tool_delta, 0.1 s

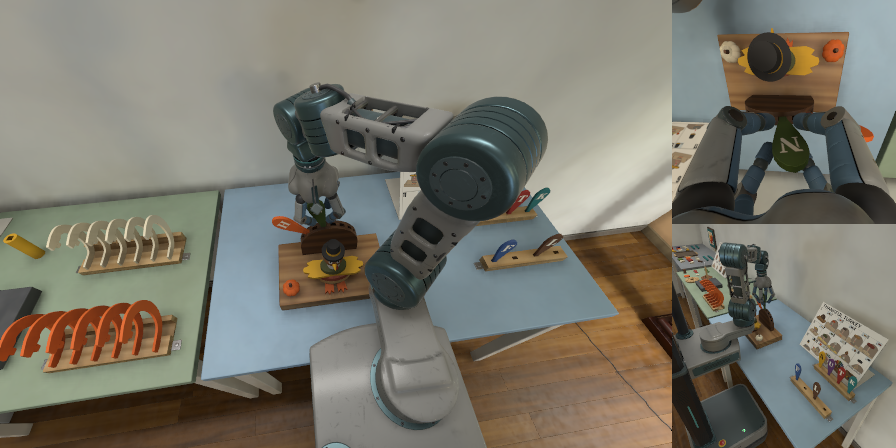R -39 522 414, 7 100 3, -80 4 60, 40, tips 0 -29 157, 30 0 158, 0 30 157, -30 0 158. Base. Head -7 54. Camera 742, 0 81 59, 100 0 0

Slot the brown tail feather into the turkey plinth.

R502502476501500500501t500500501i500500500m500500500r500500500 B500500500
